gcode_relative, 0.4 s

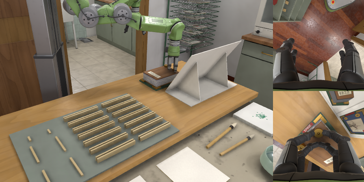R 641 -154 80, 0 0 -100, -13 -99 0, 17, tips 18 -16 145, 18 17 145, -18 5 141, -18 -5 141. L 438 354 168, 0 -1 -100, -94 33 0, 126, tips 19 74 147, 18 -74 147, -18 -74 147, -18 74 147. Base. Camera 352 -1447 651, 5 87 -49, 100 -5 2

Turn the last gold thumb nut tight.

T1 G91 G1 X-0.5 Y-0.1 Z0.0 A0.0 B0.0 C0.0 S19.1
T1 M100 (thumb) -0.8 -31.1 16.7
T1 M100 (index) 2.0 41.4 25.3
T1 M100 (middle) 0.0 28.1 18.7
T1 M100 (ring) 0.0 -28.0 18.8
